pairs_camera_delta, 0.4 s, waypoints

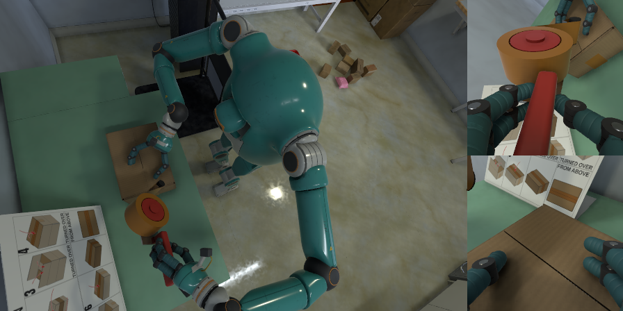R -322 45 790, -54 84 10, -84 -53 -10, 80, tips 0 -49 146, 12 48 146, -12 48 147. L -186 240 581, -75 -45 49, 43 23 87, 16, tips 0 16 144, 12 -17 147, -12 -17 147. Base. Camera 931, 21 -33 -92

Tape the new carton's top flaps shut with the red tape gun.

R: position x=-4 y=+2 z=+14 rotation rx=+1.5 ry=+1.1 rz=+0.4 grip=-15 thumb thumb_x=+0 thumb_y=+3 thumb_z=+0 index index_x=+0 index_y=+0 index_z=+0 middle middle_x=+0 middle_y=-9 middle_z=+0 | L: position x=-55 y=-45 z=-52 rotation rx=-14.5 ry=-12.1 rz=+9.8 grip=-15 thumb thumb_x=+0 thumb_y=-25 thumb_z=-13 index index_x=+0 index_y=+23 index_z=-10 middle middle_x=+0 middle_y=+23 middle_z=-11 | base forward=+0 left=+0 turn_left=+0.0
